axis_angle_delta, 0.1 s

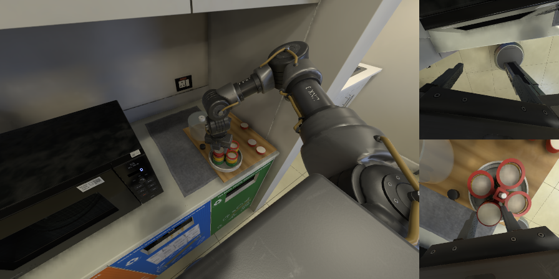R 493 -328 1033, 16 -18 -97, -76 -65 0, 51. L 351 329 1320, 0 0 -100, -34 -94 0, 110. Base. Head -32 46. Camera 119 -43 1585, 59 -37 -72, -53 -85 0

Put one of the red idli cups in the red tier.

right position: 0.0 0.0 -0.4; rotation: 0.19 -0.98 0.11 0.1; gripper: 4.7
left position: 0.0 0.0 0.0
base: 0.0 0.0 0.0
